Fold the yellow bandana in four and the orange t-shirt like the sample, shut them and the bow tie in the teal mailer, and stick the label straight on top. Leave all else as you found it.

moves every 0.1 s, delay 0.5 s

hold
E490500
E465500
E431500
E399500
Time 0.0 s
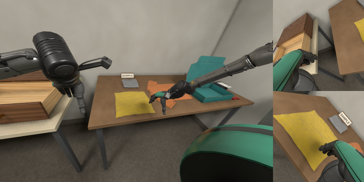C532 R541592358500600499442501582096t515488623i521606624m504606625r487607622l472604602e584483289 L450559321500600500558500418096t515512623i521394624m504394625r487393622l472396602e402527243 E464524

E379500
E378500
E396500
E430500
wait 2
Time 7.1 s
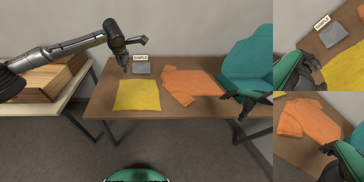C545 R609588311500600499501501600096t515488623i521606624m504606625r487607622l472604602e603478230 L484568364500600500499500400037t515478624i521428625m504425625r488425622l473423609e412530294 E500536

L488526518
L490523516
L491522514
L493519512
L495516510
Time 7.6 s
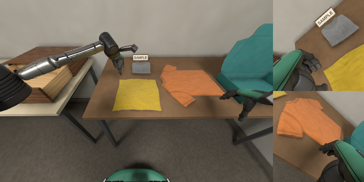C545 R609588311500600499501501600096t515488623i521606624m504606625r487607622l472604602e603478230 L475580376500600499499499400040t515480624i521426625m504426626r488425622l473423609e412536293 E500536

L497509506
L499503502
hold
hold
hold
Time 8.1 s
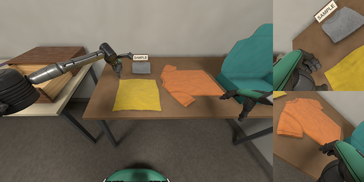C545 R609588311500600499501501600096t515488623i521606624m504606625r487607622l472604602e603478230 L471591384500600500499500400040t515481624i521426625m504426626r488425622l473423609e414540294 E500536

R500499501501500500500
R502498504503501501500
R504496509506502501500
R507494514509504502500 L500499500
R509493518511506502500
R512492522514507502500
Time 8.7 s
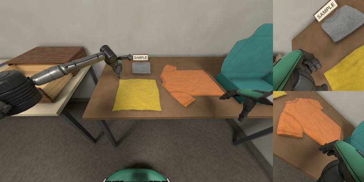C545 R609588311500600499501501600096t515488623i521606624m504606625r487607622l472604602e603478230 L471593385500600500499500400040t515481624i521426625m504426626r488425622l473423609e415541294 E500536

R515491524516509502500e520525487
R517491526517511503500e523532486
R519492527517513503500e523537489
R521494528516515503500e523541492
R520498527515516504500e522546496
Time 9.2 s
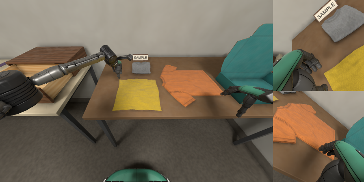C545 R611586317498599511506489599096t515488623i521606624m504606625r487607622l472604602e607482227 L470593385500600500499500400040t515481624i521426625m504426626r488425622l473423609e415541294 E500536

R517503526512517504500e520550501
R513510526509518504500e517553507
R505516527505517505500e513555515
R496520528501516506500e509556521
R485522530496513506500
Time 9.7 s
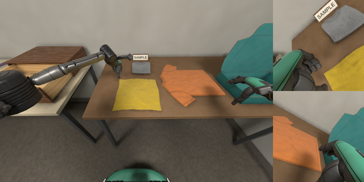C545 R620581331499592539526463589096t515488623i521606624m504606625r487607622l472604602e618498221 L470593385500600500499500400040t515481624i521426625m504426626r488425622l473423609e415541294 E500536

R474522532493508505500
R464522534491504504500e492544542
R455516537490499504500
R446509539489495503500
R441506538489492502500e476528551
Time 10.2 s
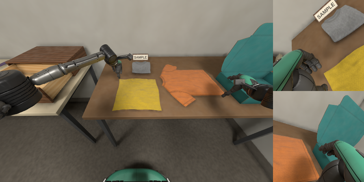C545 R625587345504587550554456572096t515488623i521606624m504606625r487607622l472604602e626525226 L470593385500600500499500400040t515481624i521426625m504426626r488425622l473423609e415541294 E500536

R435499537490489501500e472519552
R432494534490486500500e469512550
R430489529491485499500e467507547
R429486524491484498500e465502543
R430482519492484498500e464498539
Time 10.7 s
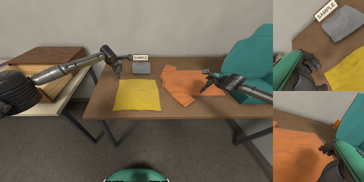C545 R606597363499594535560473575096t515488623i521606624m504606625r487607622l472604602e621547248 L470593385500600500499500400040t515481624i521426625m504426626r488425622l473423609e415541294 E500536

R433480514493483497500e465494535
R439481509494484497500e467492530
R445481506495485497500
R451480503496487497500
R457483500496488497500
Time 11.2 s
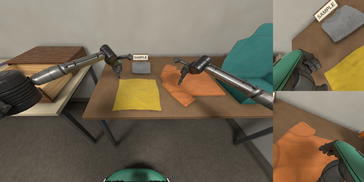C545 R572594379494598516540487591096t515488623i521606624m504606625r487607622l472604602e606552272 L470593385500600500499500400040t515481624i521426625m504426626r488425622l473423609e415541294 E500536

R465486499497490497500
R473489499498492498500
R482492498499495498500
R490495499499497499500
R497498499
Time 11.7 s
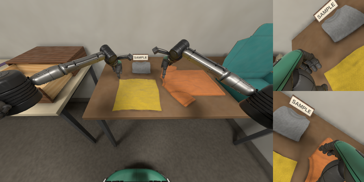C545 R542584383496600504514496599096t515488623i521606624m504606625r487607622l472604602e589549287 L470593385500600500499500400040t515481624i521426625m504426626r488425622l473423609e415541294 E500536

hold
hold
hold
R500504500t500503501i500497501m500497500r500497500l500498501 L500501499
R501509501501500500500t500508501i500492501m500491500r500491500l500494503 L500504499
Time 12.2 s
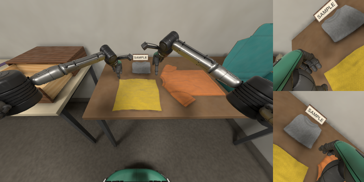C545 R529579383500600500501500600096t515488623i521606624m504606625r487607622l472604602e581546292 L471593385500600500499500400040t515481624i521426625m504426626r488425622l473423609e415541294 E500536

R502514501t500512501i500489501m500488500r500488500l500492504 L500506500
R502516501t500511500i500488500m500488500r500488500e503504498 L501508500501500501500
R502519501501500500500t500511500i500489500m500488500r500488500l500496502 L501509499
R502520502t500512500i500489500m500488500r500488500l501493503 L501510499501500500500
R501522501501500500500t500514500i500488500m500488500r500488500l501488503 L501509499
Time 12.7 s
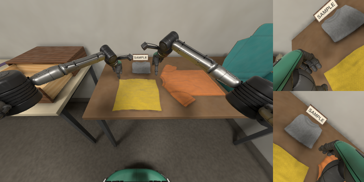C545 R529580383500600500501500600096t515489623i521604625m504605625r488605622l472603603e581546292 L471593385500600500499500400040t515481624i521426625m504426626r488425622l473423609e415541294 E500536

R501522500t500512500i500489500m500488500r500488500l501484502 L501510499501500500500
R501522500501500500500t500502500i500499500m500499500r500495500l500490500 L501510499
R501521500t501514498i500493499m500496499r500495500l500493500 L501510499501500500500
R501520500502500500500t500501500i500496500m500496500l499500500 L501509500501500500500
R501519499t500503500m500495500l500497500 L501508500e501500500
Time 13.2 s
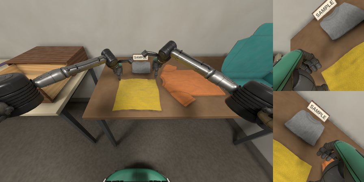C545 R530589384500600501501499600062t515508624i521585626m504585625r488585622l472593608e582549291 L471597385500600501499501400040t515481624i521426625m504426626r488425622l473423609e415543294 E500536

R501515499t500506500i500496500m500498500 L500506500501500500500
R500511499t501521496i500489498m500496499l500498500 L500504499
R499506500t500499500i500501500m500499500 L500503499
R499502500
R500500500t499487502m500502501
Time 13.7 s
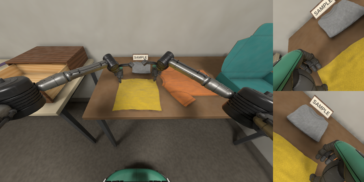C545 R531600384500600503501497600040t515520624i521575625m504576625r488575622l472579609e582554289 L471602385500600503499503400040t515481624i521426625m504426626r488425622l473423609e416546294 E500536

Ri500502500
hold
hold
R500500500 L500500500
R500501500 L500501500
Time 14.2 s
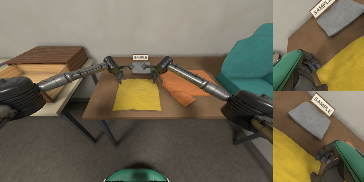C545 R531604384500600504501496600036t515522624i521573625m504573625r488575622l472577609e582556289 L471604385500600503499503400040t515481624i521426625m504426626r488425622l473423609e416546294 E500536

R500503500 L500503500
R500504500 L500503500
R500504499 L500503499
R500503499 L500503499
R500503500 L500504499
R500503500 L500503500
R500503500 L500503500
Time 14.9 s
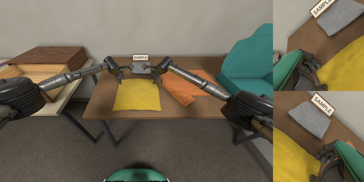C545 R531605384500600504501496600040t515519624i521574625m504575626r488575622l472577609e582556289 L471605385500600503499503400040t515481624i521426625m504426626r488425622l473423609e416546294 E500536

R500503500 L500503500
R500504500 L500504500
R500505500
hold
hold
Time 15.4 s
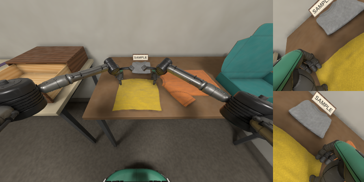C545 R531607384500600504501496600040t515519624i521574625m504575626r488575622l472577609e581557288 L471607385500600503499503400040t515481624i521426625m504426626r488425622l473423609e416547294 E500536

Rt500505500i500496500m500494500r500495500l500495500 Lt500496500i500504500m500506499r500505500l500505500
hold
Ri500496500m500494500r500495500l500495500 Li500505500m500506499r500505500
R500504501t500504500i500496500m500494500r500495500l500495500 Lt500496500i500504500m500505500r500505500l500505500
Rt500504500i500496500m500494500r500495500l500495500 Li500504500m500504500r500505500l500505500
Rt500504500i500496500m500494500r500495500l500495500 Lt501496500i500504500m500504500r500505500l500505500
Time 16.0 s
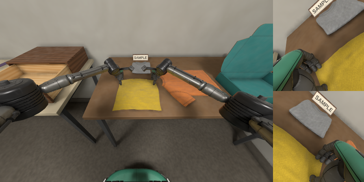C545 R531607384500600504501496600040t515520624i521574625m504575626r488575622l472577609e581558289 L472607385500600503499503400040t515481624i521426625m504426626r488425622l473423609e416547294 E500536

Rt501505500i500496500m500494500r500495500l500495500 Lt501496500i500504500m500504500r500505500l500505500
Rt501505500i500496500m500494500r500495500l500494500 Lt501495500i500504500m500504500r500505500l500505500
Rt501505500i500496500m500494500r500495500l500494500 Li500504500m500504500r500505500l500505500
Rt500506500i500495500m500494500r500495500l500494500 Lt500495500i500505500m500504500r500505500l500505500
Rt500506500i500495500m500494500r500495500l501494500 Lt500495500i500505500m500504500r500505500l500505500
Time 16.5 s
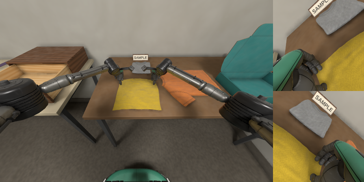C545 R531607384500600503501497600029t514523624i521568625m504565626r488567622l472569609e581558289 L472607385500600503499503400030t514478624i521432625m504434625r488433622l473430609e416547294 E500536

Rt500506500i500495500m500494499r500494500l501494500 Lt500495500i500505500m500504500r500505500l500505500
Rt500506500i500495500m500494499r500494500l500494500 Lt500495500i500505500m500504500r500505500l500505500
Rt500506500i500495500m500494500r500494500l500494500 Lt500495500i500505500m500504500r500505500l500505500
Rt500507500i500495500r500494500l500494500 Lt500495500i500505500m500505500r500506500l500506500
Rt501507500i500495500r500494500 Lt500495500i500505500m500505500r500506500l500506500
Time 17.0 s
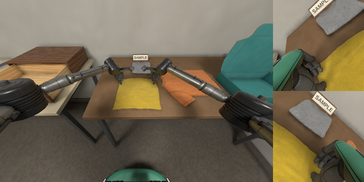C545 R531607384500600503501497600017t515527625i521562625m504556626r488560622l472560609e581558289 L472607385500600503499503400020t515474624i521438625m504440625r488440622l472438609e416547294 E500536

Rt501507500i500495500 Lt500494500i500505500m500505500l500505500
Rt500507500i500494499 Lt500494500i500506499m500505500
Rt500508499 L499504501t500494500m500504500
Rt500508499 Lt501494500r500501500
Rt502518493i499491496m500495497 L499505501t501493500
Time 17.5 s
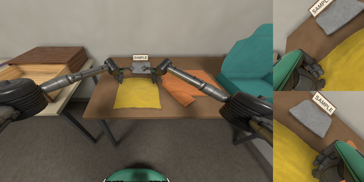C545 R531607384500600504501496600001t514535625i521554626m504547626r488551622l472551610e581558289 L472607385500600503499503400006t515467624i521446626m504446625r488448622l472446609e416547294 E500536

Rt504531485i498484493m501491495 Lt501492499
Rt506543477i497476488m501488493 Lt500492499
L499505501t501487495i499507497m500504498
Rt506538479 Lt503475489i498514494m501508496
R500504500 L499504501t505461480i497522489m501511494
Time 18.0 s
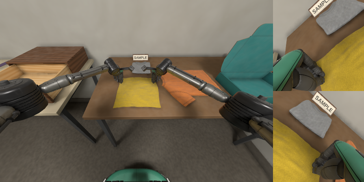C545 R530607384500600504501496600000t514540626i521550626m504548626r488547622l472549609e581558289 L472607385500600503499503400000t514462625i521451625m504452626r488453622l472451609e416547294 E500536

Lt506459478i498524488m501512493
hold
L500504500i497525487
hold
hold
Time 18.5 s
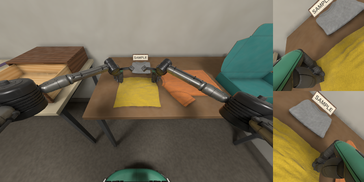C545 R531608384500600504501496600000t514547624i522551626m505546625r488547622l472549609e581558289 L472607385500600503499503400000t514458625i521450625m504453626r488453622l472451609e416547294 E500536

hold
hold
R500505500 L499505500
hold
L499504500
R500504500
hold
L499505501
hold
L499504500
R500505501m500490494
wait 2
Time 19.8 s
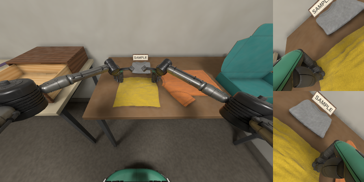C545 R531608384500600504501496600000t514547624i522550626m505546625r488547622l472549609e581558289 L472607385500600504499504400000t514453624i522450626m505453625r488453622l472451609e416547294 E500536

hold
R501504500
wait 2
R501501500 L499502500
R501498499 L499498499
R501494498 L499494498
R500489498500501500500 L500491498500499500500
R500488497 L500490497
R500491497 L500492498
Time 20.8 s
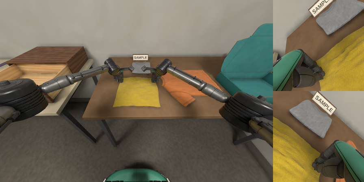C545 R531608384500600504500496600000t514547624i522550626m504545625r488547622l472549609e581558289 L472607385500600504499504400000t514453624i522450626m505453625r488453622l472451609e416547294 E500536

R500496499 L499495499
Rt501496501i499500500m500505501r500504500l500504500 Lt501504501i499500500m499497500r500496500l501496500
L500500500
R500500499m500504500 Lt501503500
Rt500498499i500498499 Lt500501499l500499500
